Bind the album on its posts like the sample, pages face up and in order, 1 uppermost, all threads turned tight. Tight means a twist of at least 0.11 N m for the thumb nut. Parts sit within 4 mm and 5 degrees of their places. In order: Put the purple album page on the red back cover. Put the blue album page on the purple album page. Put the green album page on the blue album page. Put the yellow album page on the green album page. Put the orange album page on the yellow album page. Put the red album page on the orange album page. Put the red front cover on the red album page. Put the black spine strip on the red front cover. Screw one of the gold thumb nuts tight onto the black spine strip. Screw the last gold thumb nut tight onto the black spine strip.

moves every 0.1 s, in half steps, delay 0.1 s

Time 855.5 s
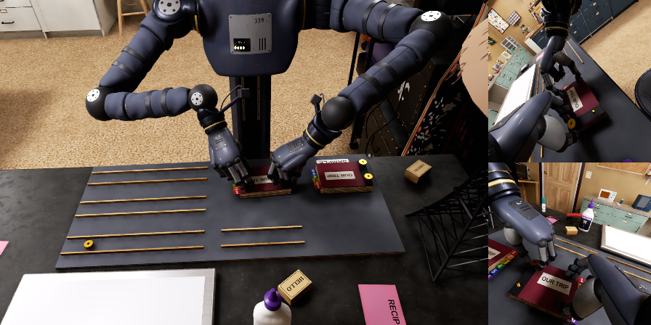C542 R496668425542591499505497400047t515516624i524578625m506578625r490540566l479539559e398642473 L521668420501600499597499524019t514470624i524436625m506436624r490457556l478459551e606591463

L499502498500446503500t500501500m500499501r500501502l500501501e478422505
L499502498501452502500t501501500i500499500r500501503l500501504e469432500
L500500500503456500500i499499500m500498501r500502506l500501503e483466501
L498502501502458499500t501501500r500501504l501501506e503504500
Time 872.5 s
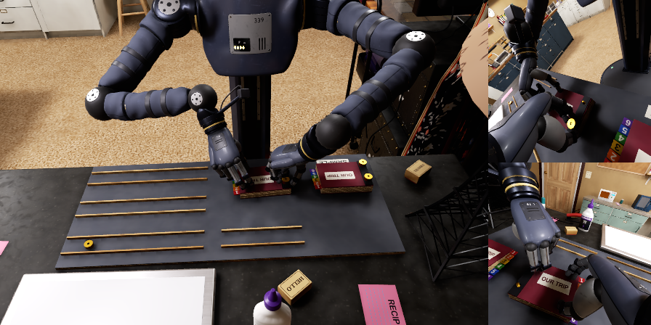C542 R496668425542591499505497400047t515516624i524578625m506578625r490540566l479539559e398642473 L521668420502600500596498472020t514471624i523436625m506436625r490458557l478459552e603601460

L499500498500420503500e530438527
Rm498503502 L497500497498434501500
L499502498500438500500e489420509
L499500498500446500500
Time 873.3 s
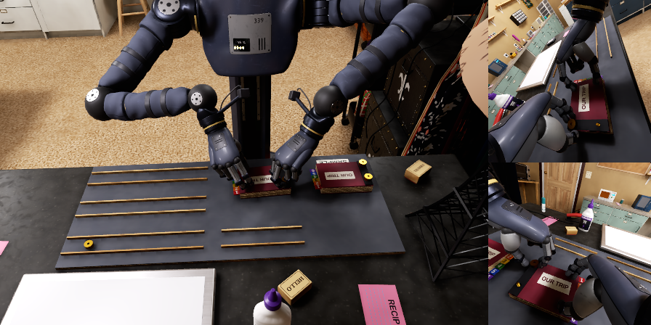C542 R496668425543590499505497400048t515516624i524578625m506578625r490540566l479539559e398642473 L521668420501600500582500558021t515471624i523435625m506435625r490459561l478460555e602578464

L502502496500462500500t500501500r500500502
L500502494500468500500r500500502l500500502
L499502496500480500500r500500502
Lr500500502l500500501
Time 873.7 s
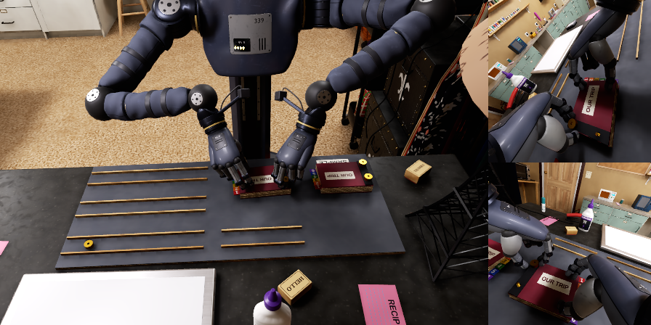C542 R496668425542591499505497400047t515516624i524578625m506578625r490540566l479539559e398642473 L521668420500600500561500579022t515472624i523434625m507435625r490460564l479461559e605585463

hold
Lr500499501
Lt500498500i500501500m500502500
Lt500496500i500504500m500504500
L499502498t500496500
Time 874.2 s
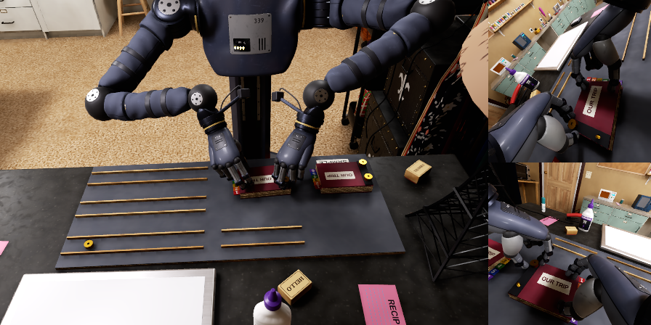C542 R496668425542591499505497400047t515516624i524578625m506578625r490540566l479539559e398642473 L521668420500600500560500580021t515471624i523435625m507436625r490460566l479461559e605585463

L499502498500504500500t500496500i500504500m500504500
L499502498500510500500t500498500i500501500m499500500
L500502497500522500500t502487496i499506498m499505498r500500498l500500499e494480502
L502502499502534499500t503474489i498512495m499511494r500500497l501500497
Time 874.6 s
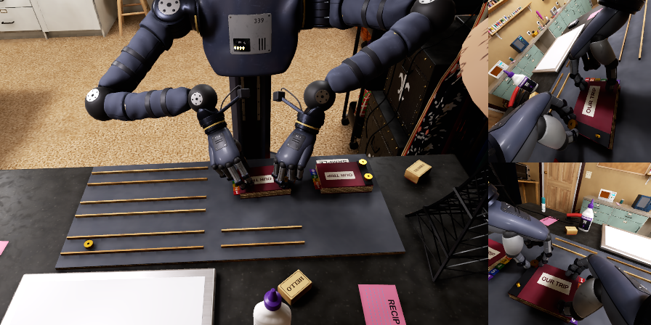C542 R496668425542591499505497400047t515516624i524578625m506578625r490540566l479539559e398642473 L521668420500600500564500577014t515468624i523438625m506439625r490460566l479461559e605585464

L502502499502540499500t503472487i498514494m500513493
L500500497501540502500t501479492i498512496m500510496r500500497
L499500496500542500500r500500497l501500498e511518501
L499500496500546500500l500500498
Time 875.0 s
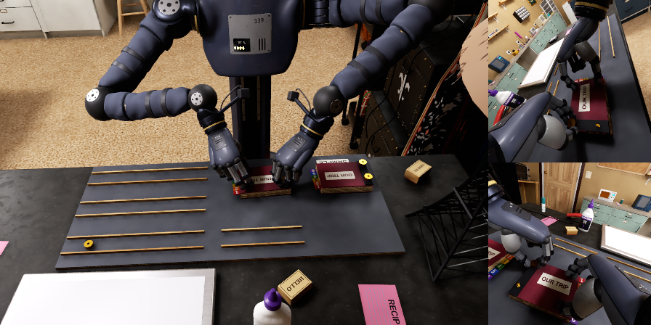C542 R496668425542591499505497400047t515516624i524578625m506578625r490540566l479539559e398642473 L521668420501600500586499551010t516465623i523439625m506441624r490460562l479461556e603581464

L500500497500550500500t501480492r500500497l500500498
Rm498502503 L500502497500552500500t501482493i499511497m500508497l500500498
L499502498501556502500t500485494i499509497m500506497r500500497l500499498
L500502497500570500500t499488496i499508498m500505498l500499498e484558482
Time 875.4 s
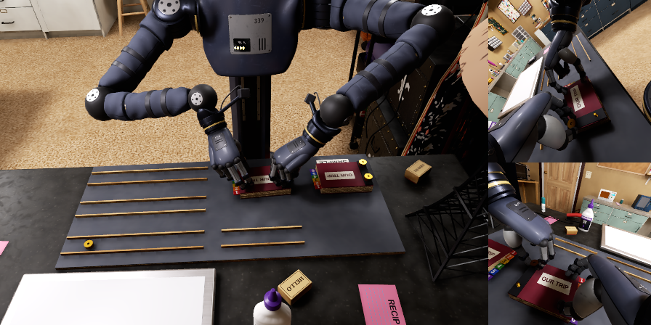C542 R496668425542591499505497400047t515516624i524578625m506578625r490540566l479539559e398642473 L521668420500600500599500514010t516465623i524439625m506441624r491460559l479460553e607595463

L500502497500588500500t499490497i499506498m500504498r499499498l500499498
Rm498503502 L500502497500600500500t500491497e442536463
L500502497500604500500l500499499
L500502500502606499500t499489497i499511497r500499499
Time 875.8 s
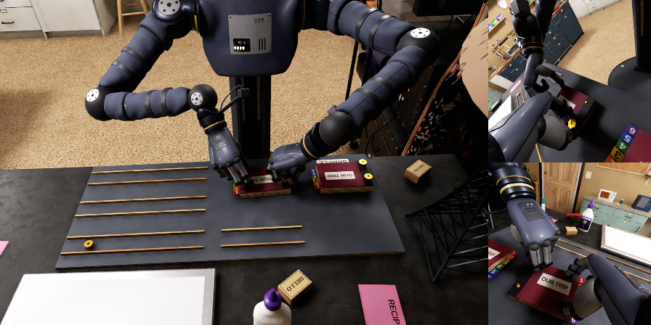C542 R496668425543590499505497400047t515516624i524578625m506577625r490540566l479539559e398642473 L521668419499600499584500446012t516466624i523435626m506442623r490459557l478459552e595604455

L503502503500608497500t501483494i499513496m500505498l500499499e404506461
Rm498504502 L508502504500608497500t502479492i499516495m500506498r500498499
L514504504500608494500t502483493i500515495m500504498e410498477
Rm497505502 L517502501498608494500t501510503i501505499m500493503r500500502l501501502e419488482
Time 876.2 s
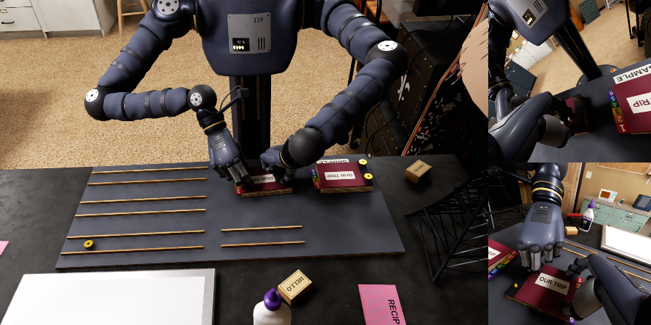C542 R496668425543590500506497400047t515516624i524578625m507577625r490540566l479539559e398642473 L519668420498600500520501402000t515453620i521440625m506446622r490458556l478458551e575606448

L517502496498606494500i502501500m500494503r500502507l501502506e433482489
L516500494499586496500i502497502
L505502496500558497500t502507502i502498501l500501504
L500502497500530497500t503504502r500500502
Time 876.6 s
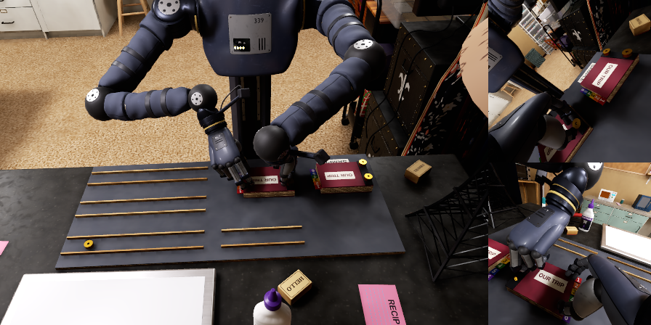C542 R496668425543591500506497400047t515516624i524578625m506578625r490540566l479539559e398642473 L521668420499600500462500407010t513466624i523440625m506441625r490459562l479460556e566604447

Lr500500502l500500502
L500504494499502498500t501500500r500500502
R497520500 Lt500498499r500500502l500500502
Lt499498499r500500502
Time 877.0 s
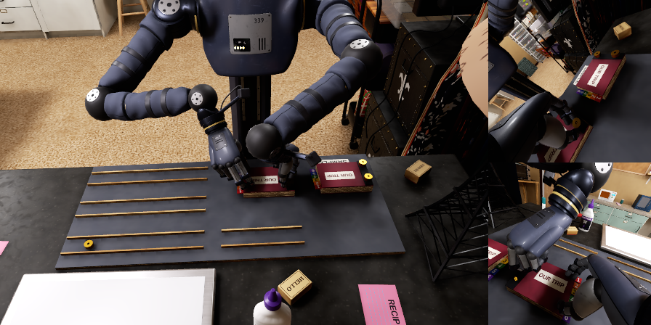C542 R496668425542591499505497400047t515516624i524578625m506578625r490540566l479539559e398642473 L521668420500600500454500411013t516468625i524439626m506441625r490459565l478461558e564603447

R500502497500500500500 L500502497i500502500
hold
Rm499503502 Lt500499500
Li500503499
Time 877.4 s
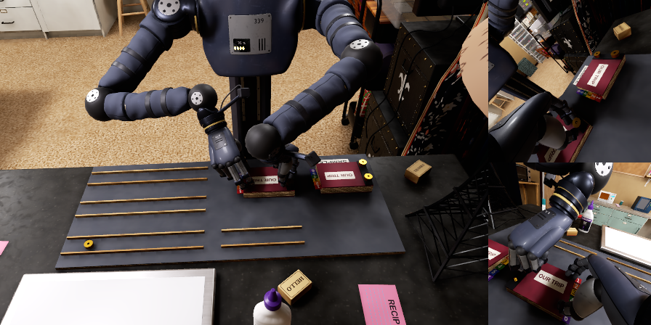C542 R496668425543590499505496400048t515516624i524578625m505579627r490540566l479539559e398642473 L521668420500600500454500411012t515466624i525439626m506441625r490460566l478461559e564603447

Rm500502501
Lt500501500i499502499m500499500
Rm501502500 Lt500506500i499497499m500494500
Li499496499
Rm501502500 Li499496499
Li500497499
Rm501502500 L502502499i500499500
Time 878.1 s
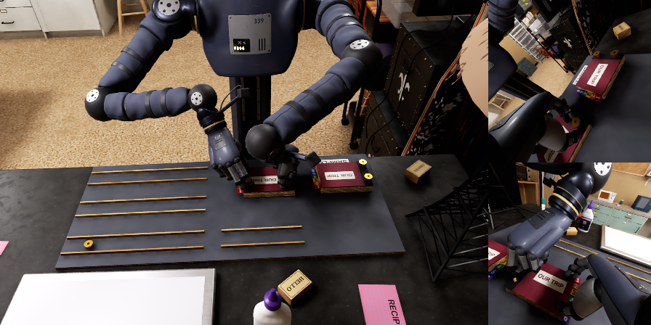C542 R496668425543590499505496400048t515516624i524578625m506579626r490540566l479539559e398642473 L521668419500600500454500411022t515472624i523435625m506435625r490460566l478461559e564603447

Rm501501500 L502502496
L508500494i500500501
L510500494501496502500m500499501
R500500500 L510500494500488500500
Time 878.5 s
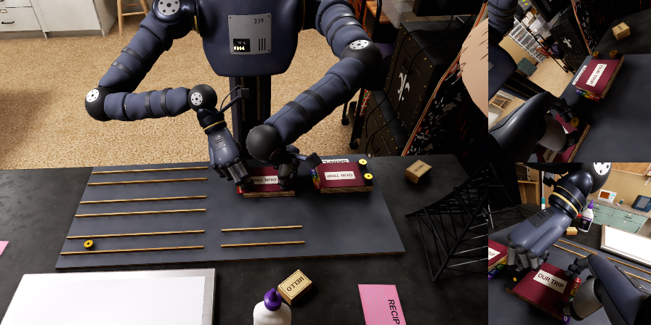C542 R496668425543591499505496400048t515516624i524578625m507579626r490540566l479539559e398642473 L521668419500600500454500411023t515472624i523434625m506435625r490460566l478461559e564603447

R500494500m499500500 L508500494500480500500
R500488500 L505500496500456500500
R500484500m499499500 L503502500500424500500e539510503
R506488500m500499500 L503502500500406500500
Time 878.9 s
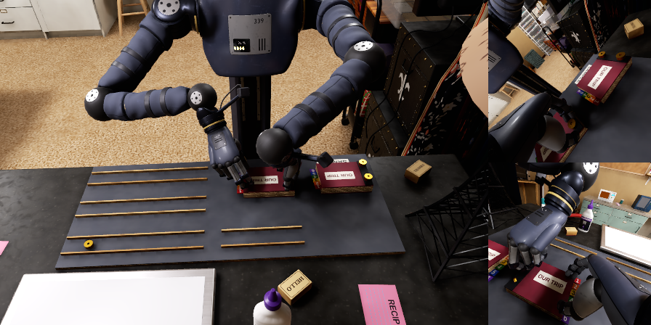C542 R496667425543590499505497400048t515516624i524578625m506579626r490540566l479539559e398642473 L523668418500600500472500404023t515472624i523434625m506434626r490460566l478461559e567605447

R510492499500504500500 L502500499500400500500e573506514
R512496498500506500500m500499500 L502502499500398500500
R513500500500506500500 L501502502498398501500e594498528
R511504501500506500500 L501500502498400501500
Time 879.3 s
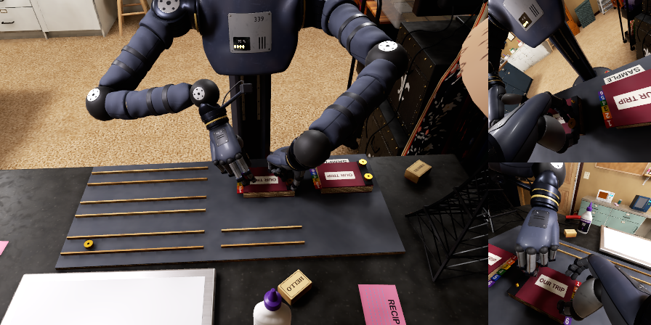C542 R498665424542591498503497400047t515516624i524578625m506578626r490540566l479539559e401642471 L523668417500600500553500415023t515472624i523435625m506434626r490460566l478461559e587606452

R507504499 L501500502498400501500e592488540
R504506499 L501500502498398501500
R501510502 L500502503500398500500e572468544
R498510501 L500500503498408501500
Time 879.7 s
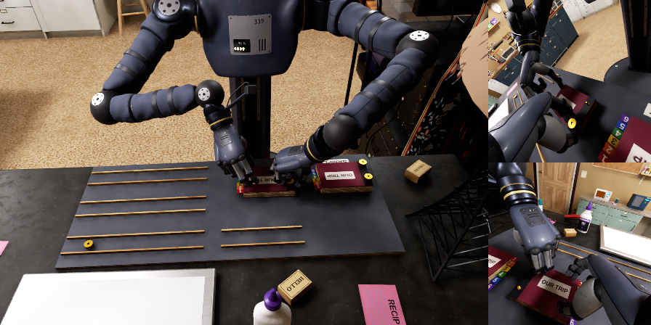C542 R499666424543590497500497400047t515516624i524578625m506578626r490540566l479539559e402643470 L524668418501600500594499467023t515472624i523434625m506434626r490460566l478461559e601603459

R497508500 L498498501498422501500e529450525
R500508500 L498500501498430501500e509430516
L498500501500440500500
R500502500 L498500501500450500500
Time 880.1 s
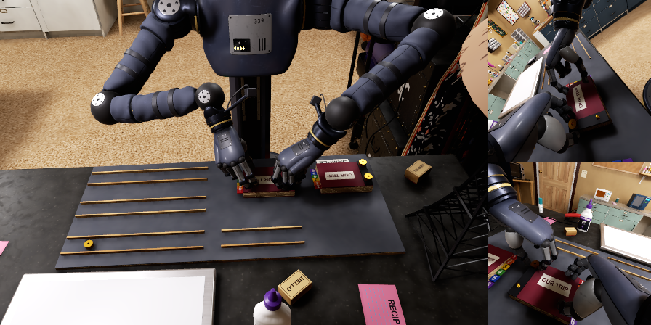C542 R499668424543590497500497400047t515516624i524578625m506578625r490540566l479539559e402644471 L524668418500600499594500534023t515472624i523434625m506434626r490460566l478461559e607588465

L500500500500454500500e480444501
R500504500 L500500503501456502500e490476501
L500500503501456502500m500501499e510514502
L500502500500462500500m500502499e516536500
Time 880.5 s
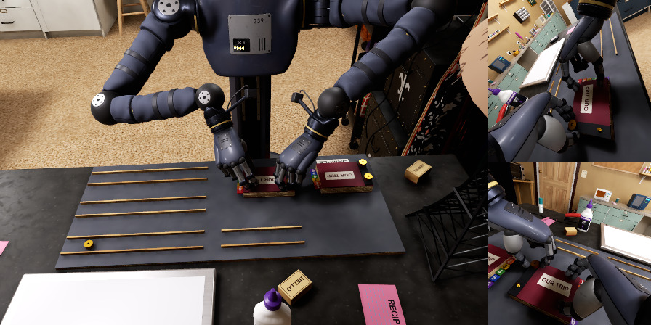C542 R499668424543590497500496400047t515516624i524578625m506577625r490540566l479539559e402644471 L523668418500600500577500564024t515472624i523434625m506432626r490460566l478461559e606582465

L502502496500470500500
L500502497500484500500m500504498
Rm500501500 Lm500504498
Lm500504499
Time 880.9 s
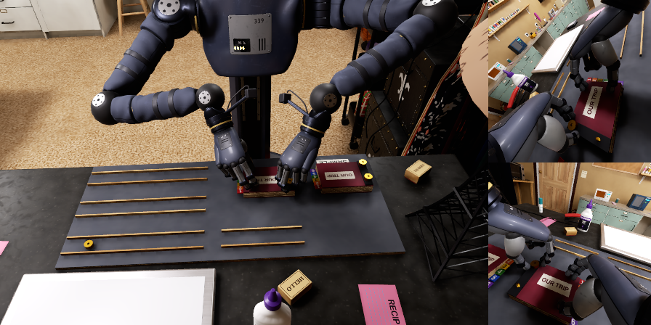C542 R499668424543590497500496400047t515516624i524578625m506577625r490540566l479539559e402644471 L523668418500600500564500576024t515472624i523434625m506433625r490460566l478461559e607586465

L501500502500500500500m500504499
hold
Lt500496500i500504500m500502499
Lt500495500m500501500
Li500505500
Lt500495500i500504500m500501500
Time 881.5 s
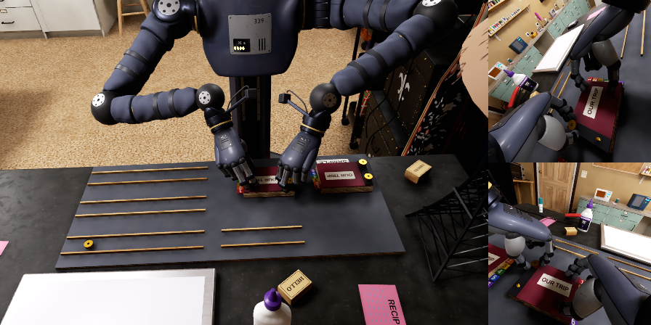C542 R499668424543590497500496400047t515516624i524578625m507578625r490540566l479539559e402644471 L523668418500600500564500576020t515470624i523437625m506433626r490460566l478461559e607586465

L500500500t502485495i499507498m500509497r500500499l501500499
L500500500500506500500t504471487i498513494m499516493r500500497l501500497
Rm499501501 L500500500500514500500t504471487i498513494
L500500500500526500500t504471488i498514495m499517493r500500497e490474501
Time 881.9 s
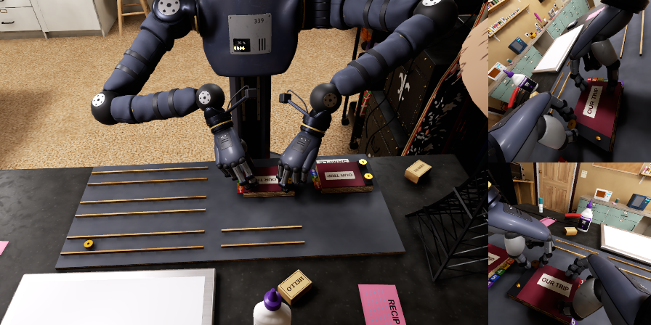C542 R499668424543590497500496400047t515516624i524578625m506577625r490540566l479539559e402644471 L524668418500600500567500574015t514467624i524440625m506433626r490460564l479461557e607586465

L500500500500538500500i497515495m500517493r500500497l501500498
L499498498500544500500l501499498e500502500
Rm500502501 L499498498500546500500t504470486i496517493m501517493r500500497l500499498e520546502
L497500500500552500500t504473488i497515494m501513494r500500497l500500498e527582501
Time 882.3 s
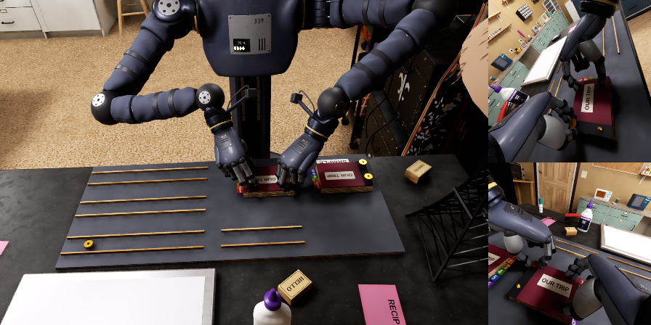C542 R499668424543590497500496400047t515516624i524578625m506577625r490540566l479539559e402644471 L524668418500600500583500556013t515466624i524439625m505436625r490460561l479460555e606583465

L498500501500560500500t503472487i497517493l500500498e520598499
L498500501501562502500t502471487i497518493r500499497l500499498e506594495
Rm500503501 L500498500501552502500t505479490i497520492m500507497l500499498
L501500502500536500500t502493498i499507498m500503500r500499498
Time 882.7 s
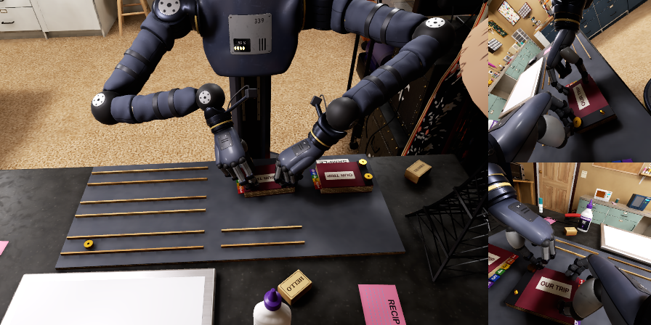C542 R499668424543590497500496400047t515516624i524578625m506577625r490540566l479539559e402644471 L523668418499600500598501518000t515451618i522445623m506445621r490460558l479460553e610602465

Rm500503501 L503500503499520498500t502496499i499506498m500502500r499499498l500499499
Lt500515506i501495502m501495504r500501506l500502505
L504502502t500514505
Lr500501506
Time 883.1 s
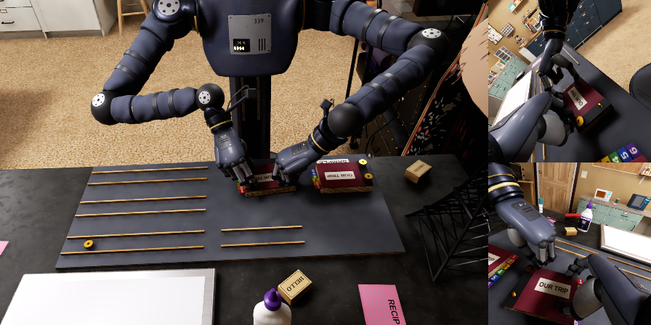C542 R499668424543590497500496400048t515516624i524578625m507579626r490540566l479539559e402644471 L523668418499600499600501500000t515453620i523444624m506444623r490459557l478459552e608606464

hold
Rm499501501 Lt500503501r500500502l501500502
Rm499500501 L500502500t500501500r500500502
R500500500500500500500 L500500500r500500502
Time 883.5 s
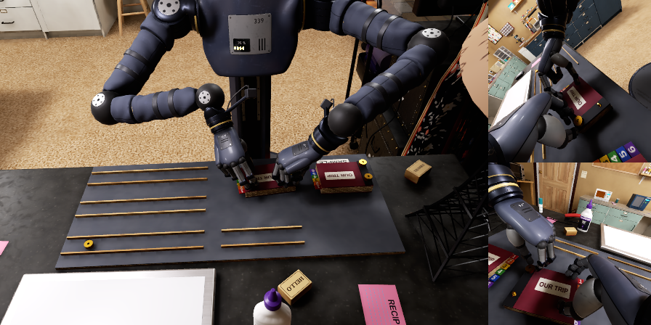C542 R499668424543590497500496400048t515516624i524578625m506579626r490540566l479539559e402644471 L524668418500600500600500500010t515466624i524440626m507440625r490460565l479461558e608605464

Lr500500502l500500502
Li499501500
hold
Rm500500499
R500500500 Lt500506500i500494499m500494500
R500496500 Li500493499
R500494500497496500500m500499500 L501500502
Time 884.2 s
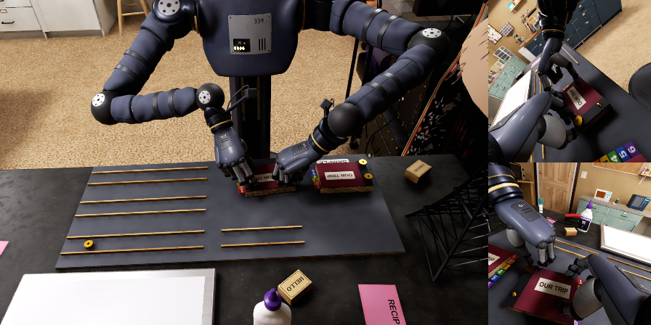C542 R499668424542590497500496400048t515516624i524578625m506579625r490540566l479539559e402644471 L524668418500600500600500500012t515467624i523439626m507439625r490460566l479461560e608605464

R500496503494488500500 L500498506i500498500
R497500505494486500500 L499496511t500501500
R497502505494486500500 L502496514502496499500
R498504504494488500500 L503498516502490499500
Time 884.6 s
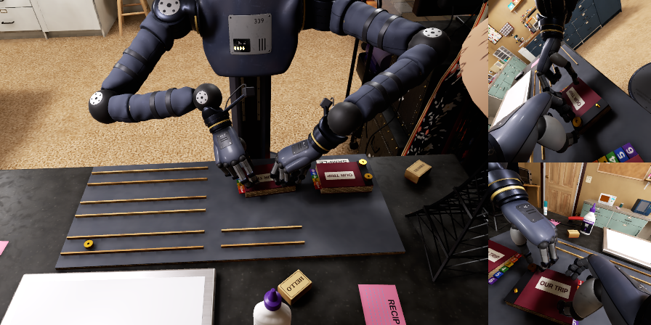C542 R499667425543590497508493401047t515516624i524578625m506578625r490540566l479539559e399643473 L524668420500600500600500501022t515472624i523434625m507435625r490460566l479461560e610605465

R500506503497492500500 L502498514500482500500
R500508503 L501500510500468500500e517480514
R500510500 L500500503500452500500e513460512
R500512500 L500500500500444500500
